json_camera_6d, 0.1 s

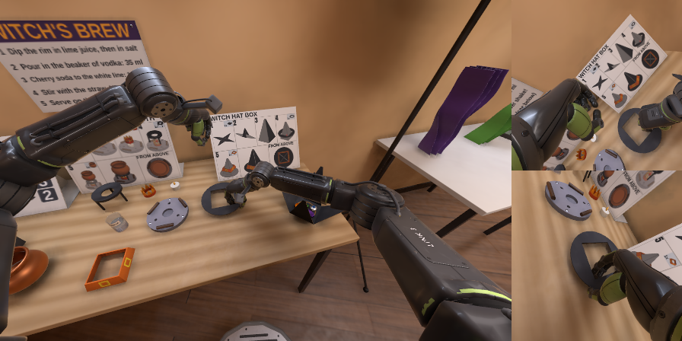R -76 133 684, -1 76 65, -85 -35 39, 27, tips 15 26 124, 24 69 125, 7 69 125, -10 40 63, -21 39 57. L -150 -89 517, 2 64 76, -12 76 -64, 0, tips 17 -37 106, 19 -57 108, 6 -43 75, -9 -41 66, -21 -39 60. Base. Head -3 41. Camera 578, 0 -75 -66
{"right": {"position": [-0.076, 0.133, 0.684], "rotation": [-0.524, 0.547, -0.652, -0.852, -0.346, 0.394], "gripper": 0.027, "thumb": [0.015, 0.026, 0.124], "index": [0.024, 0.069, 0.125], "middle": [0.007, 0.069, 0.125], "ring": [-0.010, 0.040, 0.063], "little": [-0.021, 0.039, 0.057]}, "left": {"position": [-0.150, -0.089, 0.517], "rotation": [0.993, 0.074, -0.093, -0.117, 0.762, -0.638], "gripper": 0.000, "thumb": [0.017, -0.037, 0.106], "index": [0.019, -0.057, 0.108], "middle": [0.006, -0.043, 0.075], "ring": [-0.009, -0.041, 0.066], "little": [-0.021, -0.039, 0.060]}, "base": [0.000, 0.000, 0.000], "head": [-0.049, 0.721]}

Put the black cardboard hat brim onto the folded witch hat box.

{"right": {"position": [-0.076, 0.128, 0.679], "rotation": [-0.524, 0.547, -0.653, -0.852, -0.346, 0.394], "gripper": 0.013, "thumb": [0.015, 0.030, 0.122], "index": [0.024, 0.065, 0.125], "middle": [0.007, 0.065, 0.124], "ring": [-0.010, 0.040, 0.060], "little": [-0.021, 0.039, 0.055]}, "left": {"position": [-0.150, -0.089, 0.517], "rotation": [0.993, 0.075, -0.092, -0.117, 0.761, -0.638], "gripper": 0.000, "thumb": [0.018, -0.037, 0.106], "index": [0.019, -0.057, 0.108], "middle": [0.006, -0.044, 0.074], "ring": [-0.010, -0.041, 0.066], "little": [-0.021, -0.039, 0.060]}, "base": [0.000, 0.000, 0.000], "head": [-0.049, 0.721]}
